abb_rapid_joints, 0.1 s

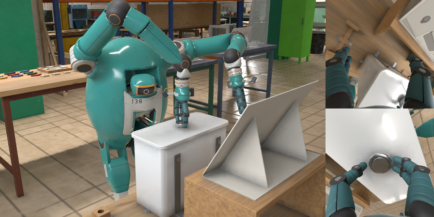R joints 139 24 -122 101 -45 46 93, 378 39 328, 0 1 -100, -93 36 0, 59, tips 0 -39 145, 12 37 146, -12 37 147. L joints 72 92 -62 127 -103 64 13, 448 303 347, 42 -7 -91, 63 -69 34, 126, tips 0 75 145, 12 -74 147, -12 -74 147. Torso joints 479. Base. Camera 1429 -711 774, -81 51 -29, 53 85 -2
T_ROB_R: MoveAbsJ [138.6,23.6,-122.1,100.6,-44.9,46.0,92.6], vmax, fine, tool0;
T_ROB_R: g_MoveTo 58.5;
T_ROB_R: Set_thumb [0.0,-38.6,145.0];
T_ROB_R: Set_index [11.5,37.1,146.4];
T_ROB_R: Set_middle [-11.5,37.1,146.5];
T_ROB_L: MoveAbsJ [72.0,92.2,-62.2,127.1,-102.8,64.5,13.4], vmax, fine, tool0;
T_ROB_L: g_MoveTo 126.1;
T_ROB_L: Set_thumb [0.0,75.0,145.1];
T_ROB_L: Set_index [11.5,-74.1,146.5];
T_ROB_L: Set_middle [-11.5,-73.9,146.7];
Set_torso [479.2];
Set_base [0.0,0.0,0.0];

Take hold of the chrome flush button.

T_ROB_R: MoveAbsJ [134.3,25.9,-117.2,100.6,-51.7,49.9,71.2], vmax, fine, tool0;
T_ROB_R: g_MoveTo 60.2;
T_ROB_R: Set_thumb [0.0,-39.1,145.1];
T_ROB_R: Set_index [11.5,37.5,146.5];
T_ROB_R: Set_middle [-11.5,37.5,146.6];
Set_base [0.0,0.1,0.0];
